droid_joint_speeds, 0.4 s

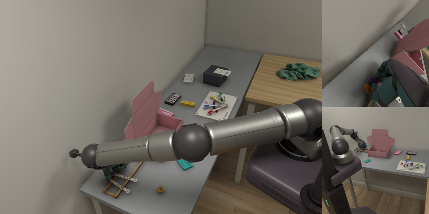R joints -61 88 -50 39 21 72 103, 573 387 10, -4 6 -100, 48 -87 -7, 8, tips 17 31 106, 18 64 108, 6 44 74, -10 40 66, -21 39 60. Torso joints 717. Base. Camera -85 689 840, 60 -53 -59, -69 -72 -5

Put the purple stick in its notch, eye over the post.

[-0.01, -0.01, 0.00, 0.02, 0.00, -0.02, -0.01, 0.93, 0.000, 0.006, 0.002, 0.000, -0.006, 0.000, 0.000, 0.000, 0.000, 0.000, 0.000, 0.000, 0.000, 0.000, 0.000, 0.000, 0.000, 0.000, 0.000]
